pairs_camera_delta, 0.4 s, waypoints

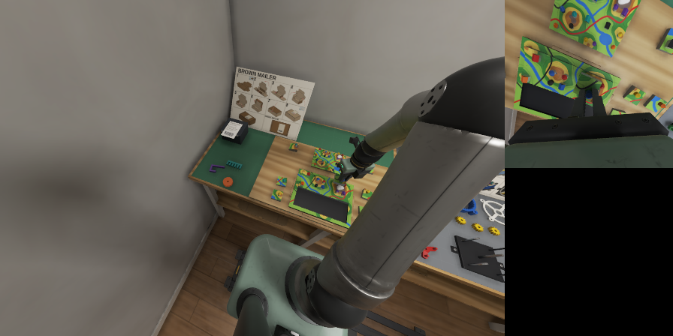R 388 45 714, 0 54 84, 99 -9 6, 12. Base. Camera 724, 0 -55 -84

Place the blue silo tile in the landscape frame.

position x=-138 y=+29 z=-18 rotation rx=-0.3 ry=-1.0 rz=-1.1 grip=-12 | base forward=+0 left=+0 turn_left=+0.0
